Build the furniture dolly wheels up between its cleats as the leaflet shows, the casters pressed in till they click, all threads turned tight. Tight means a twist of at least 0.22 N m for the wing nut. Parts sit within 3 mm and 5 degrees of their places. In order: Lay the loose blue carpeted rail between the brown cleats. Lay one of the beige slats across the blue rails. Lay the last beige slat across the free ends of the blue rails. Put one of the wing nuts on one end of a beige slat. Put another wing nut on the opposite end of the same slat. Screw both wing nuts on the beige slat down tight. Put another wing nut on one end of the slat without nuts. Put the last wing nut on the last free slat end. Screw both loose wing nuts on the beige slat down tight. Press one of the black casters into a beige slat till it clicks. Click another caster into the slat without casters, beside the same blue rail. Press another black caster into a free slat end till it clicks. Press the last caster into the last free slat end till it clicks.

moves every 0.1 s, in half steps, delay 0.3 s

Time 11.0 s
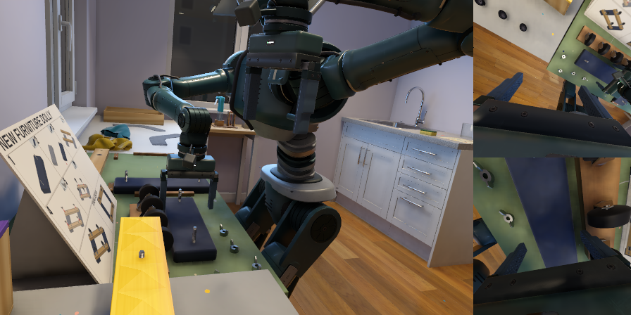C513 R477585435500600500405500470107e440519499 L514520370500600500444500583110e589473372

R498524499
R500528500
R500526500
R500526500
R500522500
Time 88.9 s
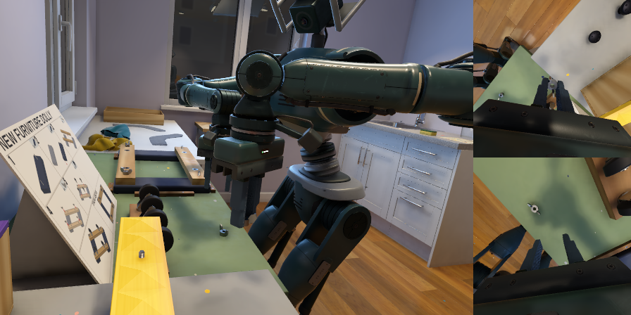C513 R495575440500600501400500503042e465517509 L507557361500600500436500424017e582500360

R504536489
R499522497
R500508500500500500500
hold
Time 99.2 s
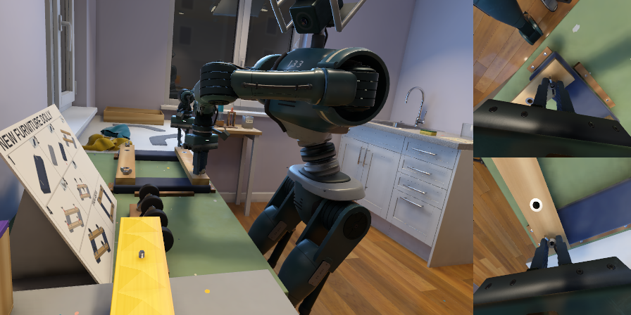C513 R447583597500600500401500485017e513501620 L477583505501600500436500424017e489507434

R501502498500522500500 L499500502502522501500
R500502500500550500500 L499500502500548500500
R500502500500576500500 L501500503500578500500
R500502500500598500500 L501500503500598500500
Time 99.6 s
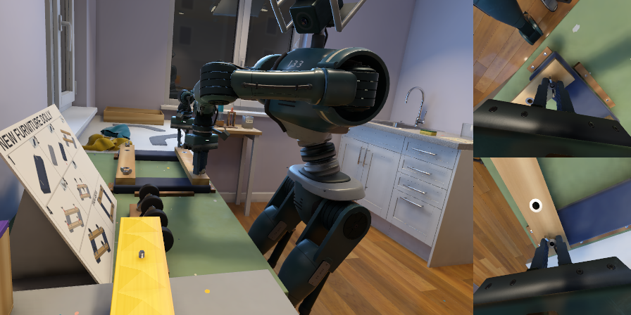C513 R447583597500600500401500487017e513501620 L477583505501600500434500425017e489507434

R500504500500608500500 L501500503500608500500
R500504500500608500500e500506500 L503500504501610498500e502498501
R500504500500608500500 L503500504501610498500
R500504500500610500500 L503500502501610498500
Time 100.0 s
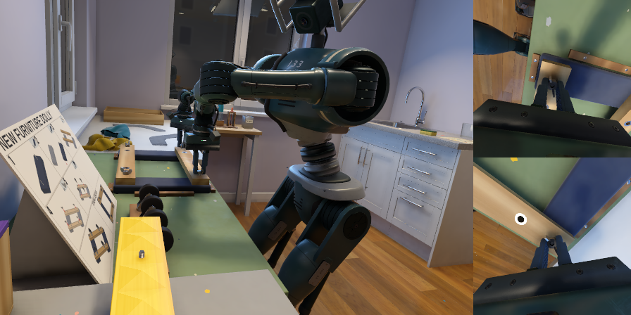C513 R447583597500600500412500547017e513500620 L477583505500600500403500476017e489507435

R500504500500610500500 L505500503501610498500
R500504500498610499500 L505500503501610498500
R500504500498610499500 L506500501499610497500
R502504501501610498500 L506500501499610497500
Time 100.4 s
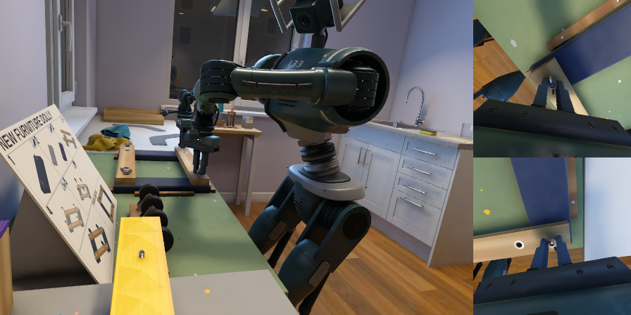C513 R447583597499600500464500593017e513501620 L477583505500600500411500546017e489506435

R502504501501610498500 L506500501499610497500
R502504501498608499500e500506500 L505500498499610497500
R502504501498610499500 L505500498499610497500e500494500
R502504501500606500500e500504500 L505500498498606499500e501494503
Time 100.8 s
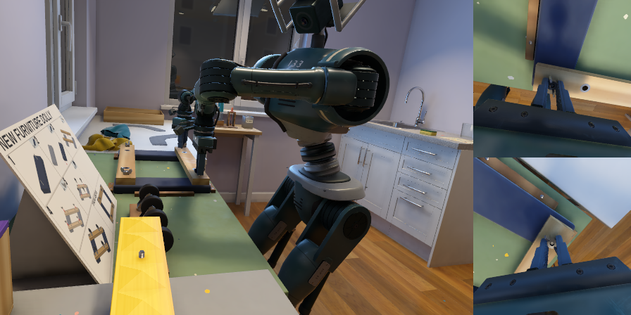C513 R447583597500600500552500585017e513500620 L477583505499600500482499598017e489505434

R502504501501582498500 L504500497498584499500
R502504501498554499532 L504500497498556499532
R502504501498528499500 L504500497498528499500
hold
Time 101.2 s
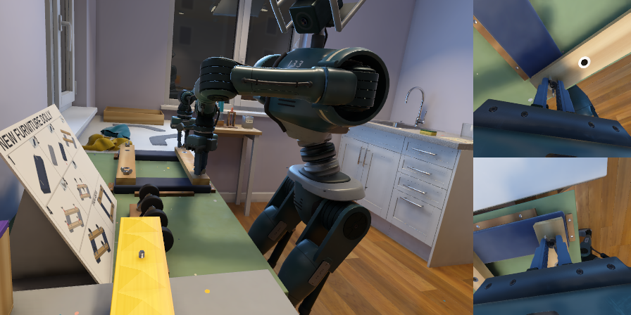C513 R447583597499600500597501524017e513501620 L478583505499600501557500582017e489505434

hold
L500500500498500499500
hold
R501498498500498500500 L502500501500498500500
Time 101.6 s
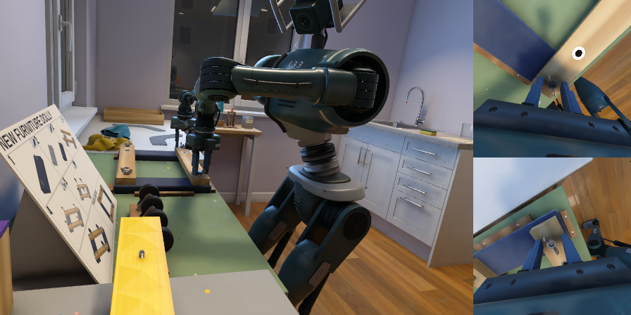C513 R447584597500600500600500506042e513501620 L478583505500600501571500571039e489505434

R511490497500486500500 L510492508500484500500
R522482498500472500500 L513482514500472500500
R514486512500466500500 L498486520500466500500
R500494530500464500500 L478496522500464500500
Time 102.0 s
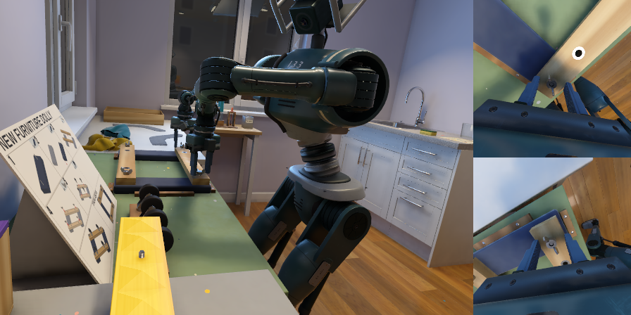C513 R448583597500600500600500508049e513501620 L478583505500600500569500572049e489505434

R496500544500464500500 L471500532500464500500
R508502548500464500500e520502504 L477500542500464500500
R525502532500466500500e531502506 L497500542502466501500
R537500511500466500500 L520500534502466501500
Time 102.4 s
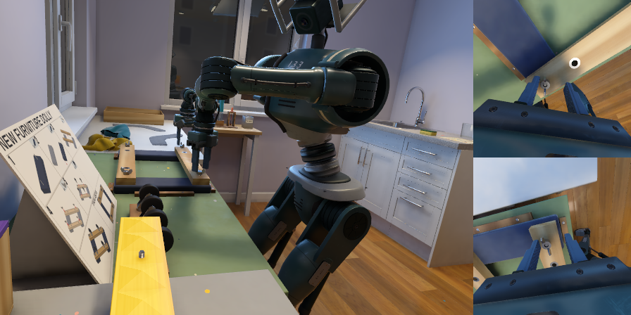C513 R449581601500600500594500533049e517500621 L476581509500600500549500587049e489504438

R541500488501464498500 L539500517502466501500
R535500469501464498500 L547502498500466500500
R514500458500464500500 L537502479500464500500
R493500459500464500500 L521500466500464500500
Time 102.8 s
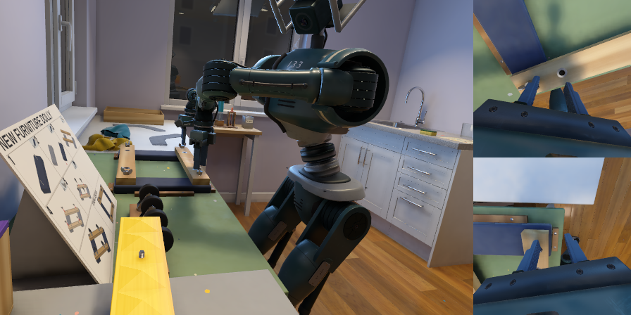C513 R455581606500600500583501556049e523500622 L477581517500600500524500597049e490505446

R467500473500464500500 L494500458500464500500
R450500486500464500500 L470500458500464500500
R442500509500466500500 L449502467500464500500
R440500530499466502500 L436502483498464499500
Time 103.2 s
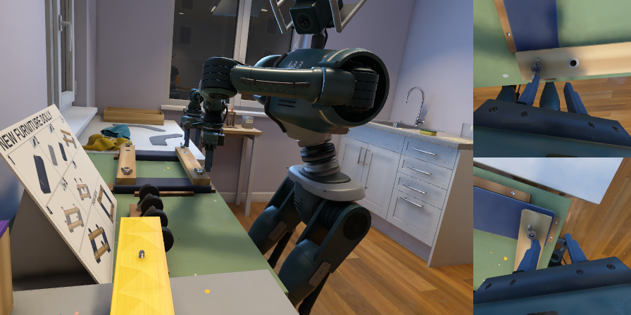C513 R456581599500600500564500577048e524499622 L484581513500600500498500600049e489504442

R453500543499466502500 L437500502498466499500
R476500548499466502500 L453500522500466500500
R505500544502466501500 L478500536501466503500
R528502532502466501500 L499500543501466503500
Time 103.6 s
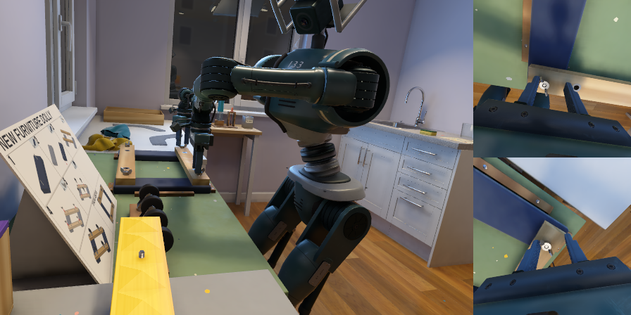C513 R445581602500600500542500591049e514501621 L473581507501600500471500596049e489504437

R543502513500464500500 L524500539502466501500
R545502493500464500500e541498509 L539500524500464500500
R534500476500464500500 L542500503500464500500
R514500462500466500500 L535500483499466502500
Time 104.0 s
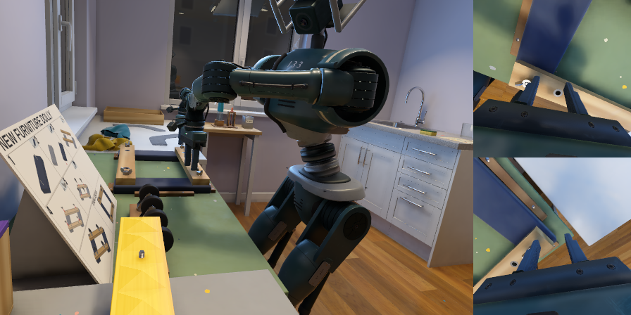C513 R447581609500600500517500599049e516500621 L469581514500600500447500585049e490506444

R487500458501466498500 L517500461500466500500
R463500459500464500500 L500500447500464500500
R446500470498464499500 L477500442500464500500
R435498485500464500500 L462502449500464500500
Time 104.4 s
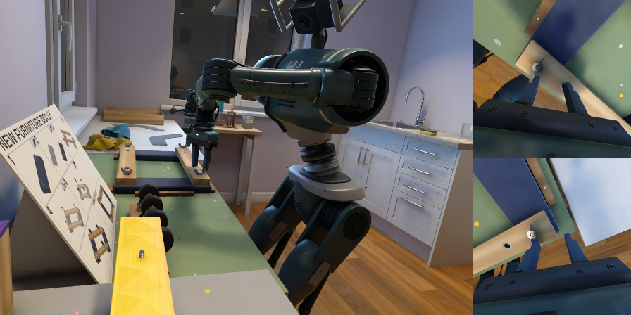C513 R452581604500600500490500600048e521500622 L477581514500600500427500568049e489505444

R440498505499466502500 L450502466500464500500
R455500523499466502500 L451500489500466500500
R483502539499466502500 L465498517500466500500
R506502542500466500500 L477500537500464500500
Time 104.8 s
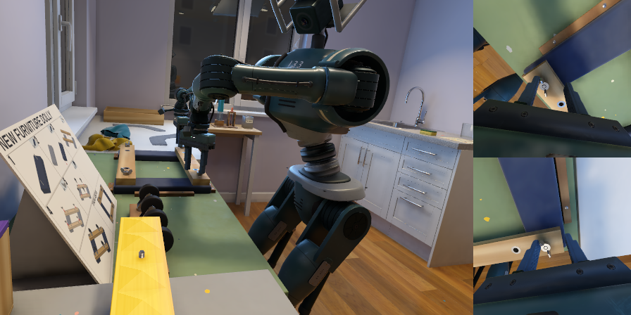C513 R441581599500600500463500593049e511502620 L472581503500600500411500546049e489504434

R529502534500466500500 L497500546500464500500
R539500520502464501500 L517500544500466500500
R541500500502464501500 L533500527501466503500
R533500477500464500500 L541500504501464503500
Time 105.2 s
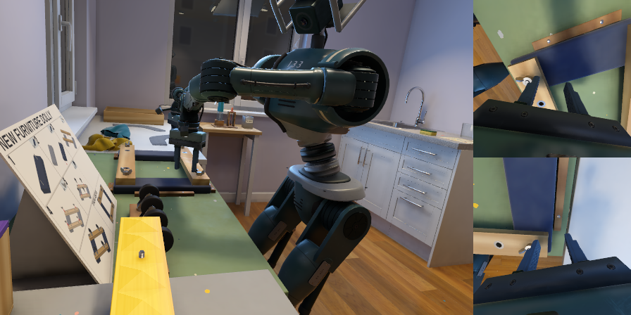C513 R439582606500600499441501581049e508502619 L465581507501600500402501520049e489505437

R514500455500464500500 L539500476500464500500
R495500442501464498500 L534500455501466498500
R476500441499464497500 L520502440501466498500
R458500447498464499500 L499502436500464500500
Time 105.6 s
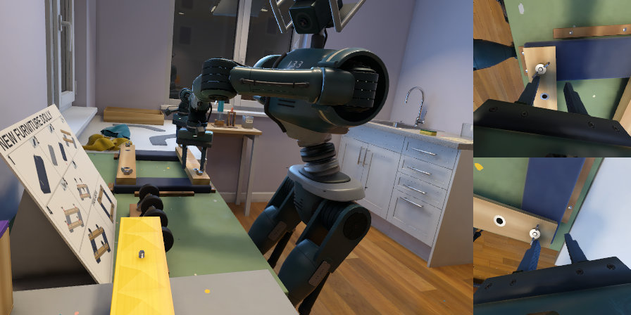C513 R446582605500600500422500562048e515500621 L472581510499600500400499494049e489505441

R450500470499466502500 L481502448498464499500
R452500496499466502500 L467500468498464499500
R465500522499466502500 L461500497498466499500
R480500539499466502500 L458500518500466500500
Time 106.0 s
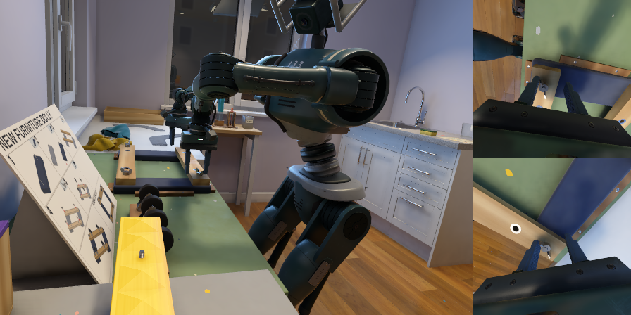C513 R441582594500600500408500538049e508502619 L475581498500600501405500468049e489503429

R503500545500466500500 L472500535499464502500
R521502541500464500500 L489500544499464502500
R536502522500464500500 L514500540502466501500e498492536
R541500496500464500500e534492510 L534500526502466501500e503490515
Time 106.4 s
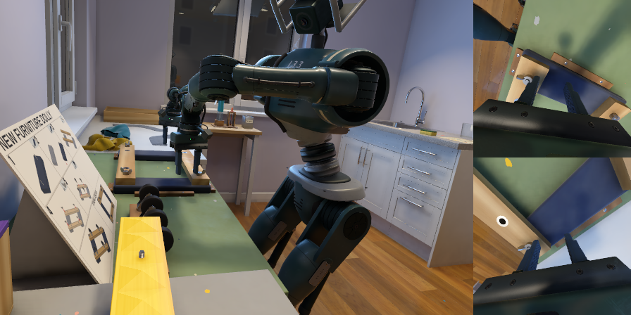C513 R435582599500600500401500514049e504503617 L467582498501600500417501444049e489504429

R537500475501464498500e524502506 L544500506502464501500
R528502463501464498500e512506502 L546500491500464500500
R515500465500466500500e502500501 L534500484500466500500
R507500472500468500500e497500498 L522500485500468500500
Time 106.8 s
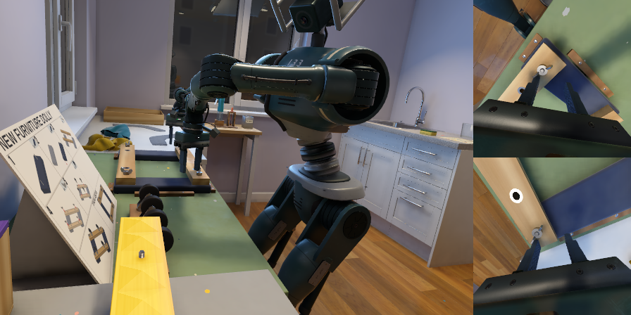C513 R442582602500600500401500487048e510501619 L471582505500600500435500424049e489503436

R502500485500480500500e495500497 L510500490500480500500
Re497500498
hold
hold
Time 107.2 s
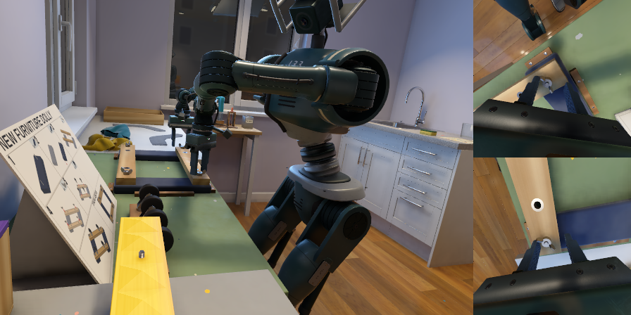C513 R445582595500600500407500463049e511501620 L477581502500600500455500411049e489502432

hold
R507506504500486500500 L501508507500484500500
R513512510500472500487 L501514514500468500487
R515512510500466500500 L503510515500462500500
R509506505500468500500 L501506510500464500500
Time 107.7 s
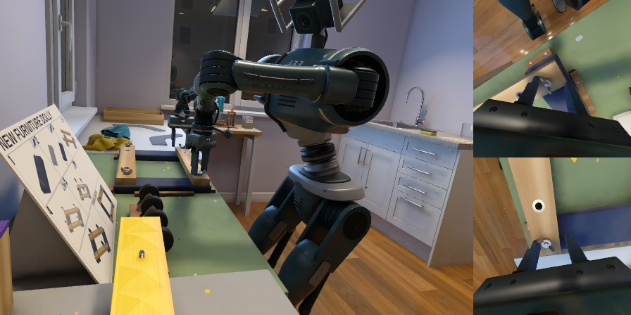C513 R445582595500600500408500462049e511501620 L477581502500600500456500410049e489502432

R503502502500480500500 L500504504500478500500
L499502502500492500500
L500500500
R502500501500502500479 L500500500500500500479
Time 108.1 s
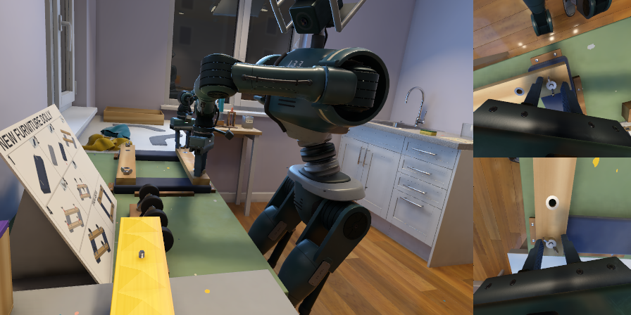C513 R447584597500600500419500442036e513501620 L478584505500600500480500402036e489503435

hold
hold
hold
hold
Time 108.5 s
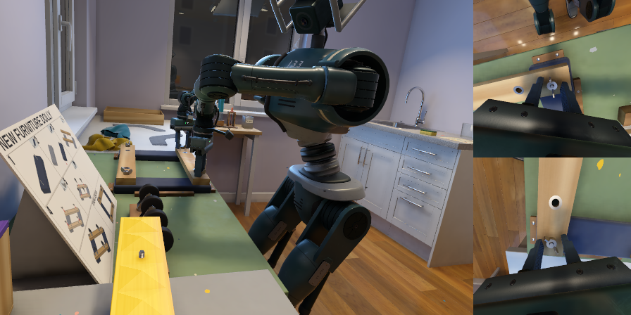C513 R447584597500600500420500440035e513500620 L478584505500600500484500401030e489503435

hold
R498500499500502500500 L500500500500504500500
R498500499500516500500 L500500500500518500500
R498500499500534500500 L500500500500536500500
R498500499500556500500 L500500500500560500500
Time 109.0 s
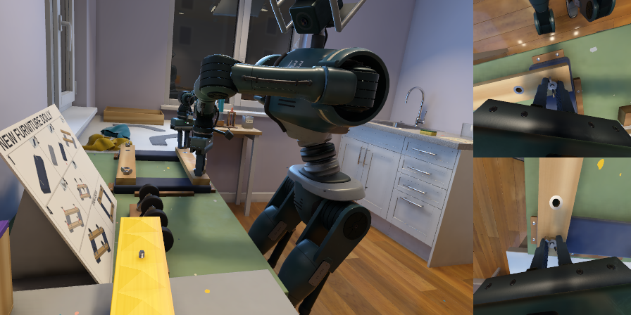C513 R448584597500600500420500440017e513500620 L478584505500600500484500401017e489503435

R498500499500574500500 L501500498500578500500
R498500499500582500500 L501500498498584499500
R500500500500582500500e503506502 L501500498498584499500e503500504
R500500500499582502500 L500500500500584500500
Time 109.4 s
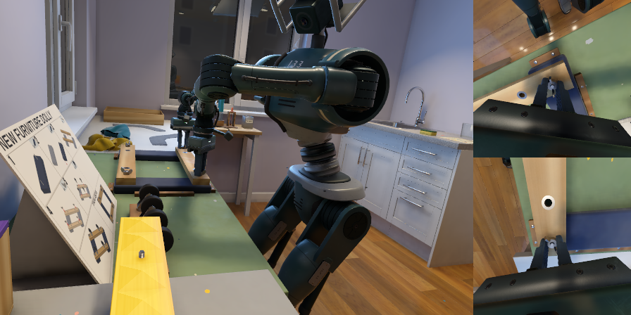C513 R448584597500600500408500461017e513500620 L478584505500600500458500409017e489504435

R500500500500578500500 L500500500500582500500
R500500500500560500500 L500498500500566500500
R500500500500540500500 L500498500500546500500
R500500500500522500500 L500498500500526500500
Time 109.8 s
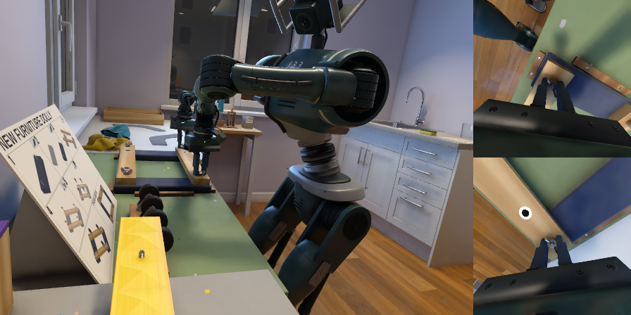C513 R447584597500600500402500522017e513501620 L478584505500600500413500451018e489504435

hold
hold
hold
hold
